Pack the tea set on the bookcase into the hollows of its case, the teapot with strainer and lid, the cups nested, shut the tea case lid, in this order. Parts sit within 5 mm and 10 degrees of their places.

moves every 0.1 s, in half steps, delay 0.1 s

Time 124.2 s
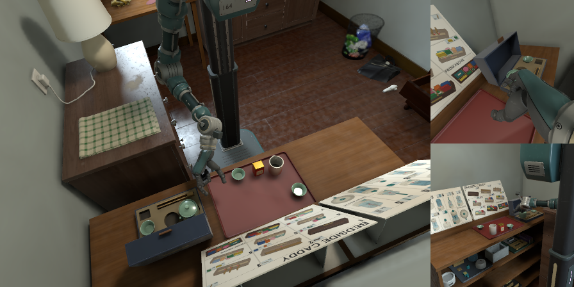C554 R482694346547569445422503437043t515507624i515586625m507543574r490540566l478539560e434648457

R616500514498466499500e519506474
R615500510498466499500e523504467
R615500505498466499500e526504459
R615500502498468499500e532504453
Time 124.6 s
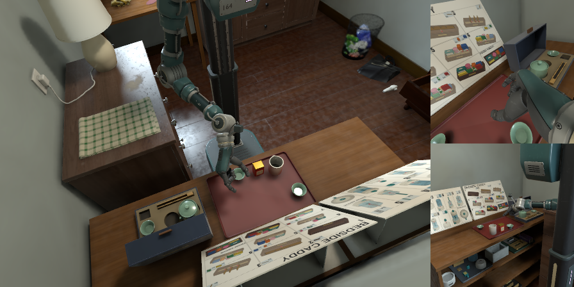C554 R506694349559568456439502421043t515507624i515586625m507543574r490540566l478539560e439649450

R615500501499468497500
R616502499499468497500
R614506498498466499500
R612514499498466499500e544492437
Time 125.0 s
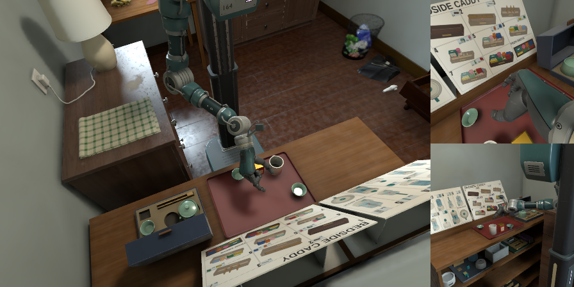C554 R530695349568567470458502409043t515507624i515586625m507543574r490540566l478539560e448650440

R603530499500466500500
R588546498500468500500
R554554499500476500500
R521550502500486500500
